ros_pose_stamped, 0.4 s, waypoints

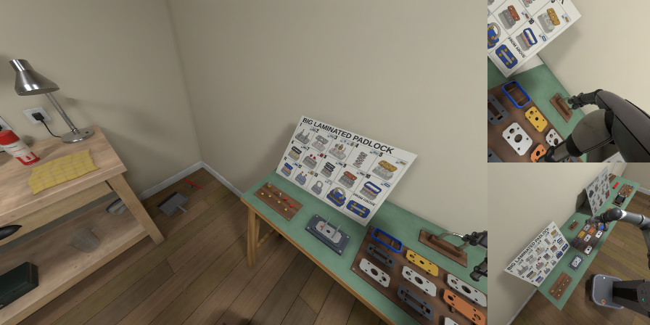R 442 -406 195, 0 2 -100, 93 -38 -1, 81, tips 13 -11 103, 20 89 104, 5 90 105, -8 34 56. Base. Head 20 40. Camera 130 26 597, 72 26 -65, 34 -94 0
pose: {position: {x: 0.4420, y: -0.4059, z: 0.1948}, orientation: {x: -0.829, y: -0.559, z: -0.004, w: 0.009}}
gripper: {position: 0.0806}
thumb: {thumb_x: 0.0126, thumb_y: -0.0106, thumb_z: 0.1032}
index: {index_x: 0.0197, index_y: 0.0890, index_z: 0.1043}
middle: {middle_x: 0.0054, middle_y: 0.0896, middle_z: 0.1053}
ring: {ring_x: -0.0084, ring_y: 0.0338, ring_z: 0.0558}
base: {forward: 0.0000, left: 0.0000, turn_left: 0.000}
head: {pan: 0.349, tilt: 0.706}

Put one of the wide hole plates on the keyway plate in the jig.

pose: {position: {x: 0.4399, y: -0.4129, z: 0.1414}, orientation: {x: -0.845, y: -0.534, z: -0.002, w: 0.001}}
thumb: {thumb_x: 0.0125, thumb_y: -0.0103, thumb_z: 0.1033}
ring: {ring_x: -0.0082, ring_y: 0.0333, ring_z: 0.0564}
base: {forward: -0.0001, left: -0.0001, turn_left: 0.000}
head: {pan: 0.303, tilt: 0.706}
